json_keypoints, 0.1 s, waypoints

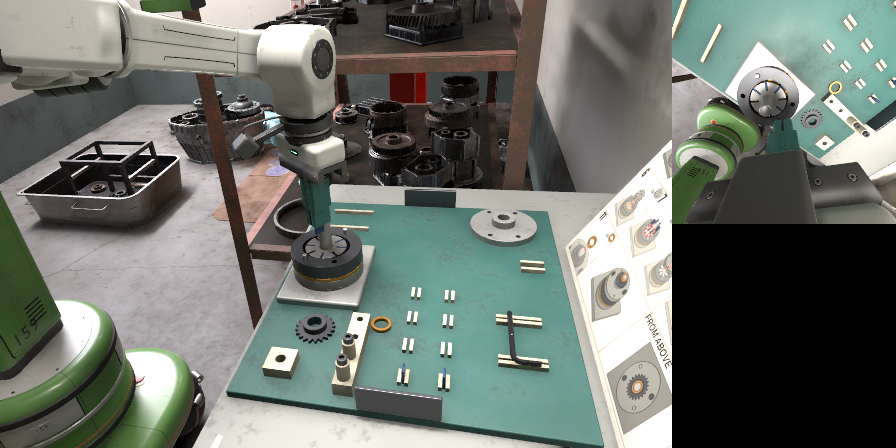R 709 -56 148, 1 -1 -100, 76 -65 1, 2. Base. Camera 893 -651 507, -22 83 -52, 97 21 -8
{"arm": {"points": [708.4, -55.5, 268.1, 700.9, -49.2, 148.0, 717.5, -63.2, 148.2]}, "base": [0.0, 0.0, 0.000]}

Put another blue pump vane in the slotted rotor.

{"arm": {"points": [686.3, -42.0, 244.0, 679.0, -35.4, 124.0, 693.2, -49.4, 124.0]}, "base": [-0.3, 0.0, 0.000]}
